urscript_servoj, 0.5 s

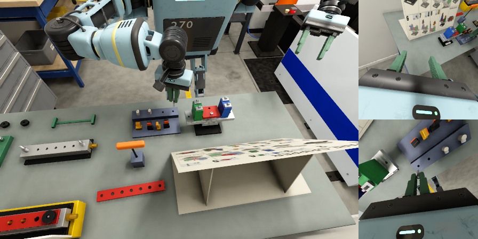R joints 109 34 -84 111 -92 95 98, 445 -123 98, 0 -1 -100, -37 -93 0, 9. L joints 79 106 -47 137 -76 40 0, 408 338 230, 63 -44 -64, -57 -82 0, 58. Torso joints 441. Base. Camera 858 -165 566, -56 9 -82, 12 99 2
servoj([1.9025, 0.5933, -1.4682, 1.9359, -1.5976, 1.6574, 1.7171]) # right
rq_move(235) # right
servoj([1.3769, 1.8467, -0.8220, 2.3884, -1.3349, 0.6997, -0.0038]) # left
rq_move(120) # left
set_torso([0.441])
set_base([0.000, 0.000, 0.0000])

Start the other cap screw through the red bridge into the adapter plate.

servoj([1.9231, 0.5162, -1.4367, 1.9640, -1.5632, 1.6976, 0.8251]) # right
rq_move(255) # right
servoj([1.3771, 1.8468, -0.8223, 2.3878, -1.3344, 0.6998, -0.0048]) # left
set_base([0.000, 0.000, 0.0002])
